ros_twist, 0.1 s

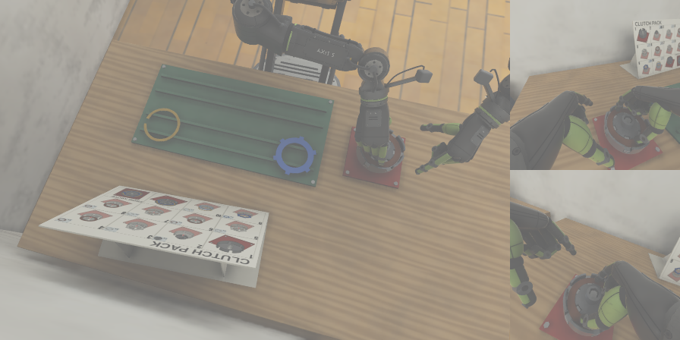R 492 300 70, 3 38 -92, 100 3 4, 46, tips 15 5 124, 15 88 125, 6 44 74, -10 41 66, -22 39 60. L 491 384 106, 1 -57 -82, -100 1 -2, 71, tips 16 12 123, 15 -105 124, 6 -43 74, -10 -40 66, -21 -39 59. Base. Camera 873 87 881, -29 -11 -95, -25 97 -3

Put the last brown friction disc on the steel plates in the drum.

right_twist: {linear: {x: 0.000, y: -0.035, z: 0.066}, angular: {x: 0.15, y: 0.04, z: -0.02}}
right_gripper: {position: 0.049}
right_thumb: {thumb_x: -0.002, thumb_y: -0.061, thumb_z: -0.004}
right_index: {index_x: -0.008, index_y: 0.054, index_z: 0.001}
right_middle: {middle_x: 0.000, middle_y: 0.000, middle_z: 0.000}
right_ring: {ring_x: 0.000, ring_y: 0.000, ring_z: 0.000}
right_little: {little_x: 0.000, little_y: 0.000, little_z: 0.000}
left_twist: {linear: {x: 0.002, y: -0.028, z: -0.004}, angular: {x: 0.00, y: 0.00, z: 0.00}}
left_gripper: {position: 0.072}
left_thumb: {thumb_x: 0.000, thumb_y: 0.000, thumb_z: 0.000}
left_index: {index_x: 0.000, index_y: 0.000, index_z: 0.000}
left_middle: {middle_x: 0.000, middle_y: 0.000, middle_z: 0.000}
left_ring: {ring_x: 0.000, ring_y: 0.000, ring_z: 0.000}
left_little: {little_x: 0.000, little_y: 0.000, little_z: 0.000}
cmd_vel: {linear: {x: 0.000, y: 0.000}, angular: {z: 0.00}}
